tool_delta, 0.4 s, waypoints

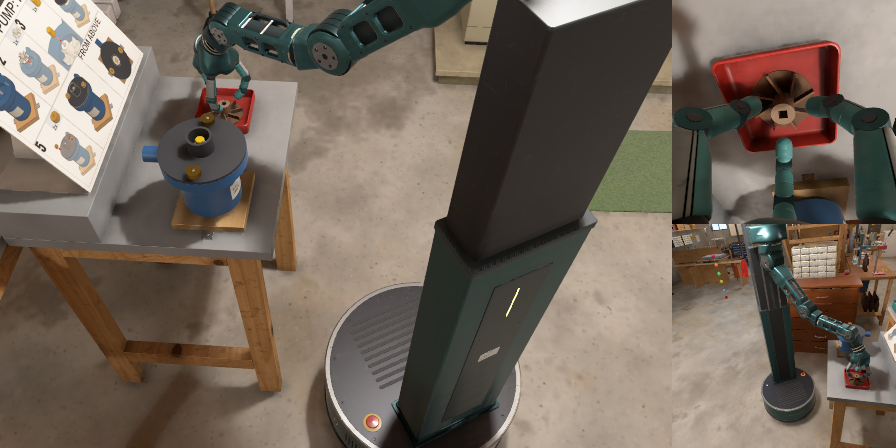R -259 991 1089, 0 100 0, 73 0 -68, 49, tips 0 -33 153, 28 16 152, -28 16 153. Base. Camera 1050, 0 81 59, 100 0 0

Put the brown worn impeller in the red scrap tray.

R521517447500499517521t500490500i510505500m490505500 B500500500
